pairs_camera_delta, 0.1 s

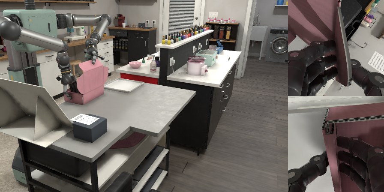R -452 2 1495, 14 95 29, 44 -32 84, 4, tips 0 -13 144, 23 8 146, 0 9 146, -23 9 146. L -325 -205 1514, 22 69 -69, 51 -69 -52, 0, tips 0 10 144, 23 -8 147, 0 -5 145, -23 -2 146. Base. Camera 588, 1 -93 -36

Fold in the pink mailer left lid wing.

R: position x=-1 y=+7 z=+3 rotation rx=+0.1 ry=-0.1 rz=+0.3 grip=-4 thumb thumb_x=+0 thumb_y=+21 thumb_z=-10 index index_x=+0 index_y=-11 index_z=-4 middle middle_x=+0 middle_y=-11 middle_z=-4 ring ring_x=+0 ring_y=-10 ring_z=-4 | L: position x=-2 y=+9 z=+4 rotation rx=-4.0 ry=+3.0 rz=-7.9 thumb thumb_x=+0 thumb_y=-21 thumb_z=-11 index index_x=+0 index_y=+15 index_z=-7 middle middle_x=+0 middle_y=+7 middle_z=-2 ring ring_x=+0 ring_y=+6 ring_z=-3 | base forward=+0 left=+0 turn_left=+0.0
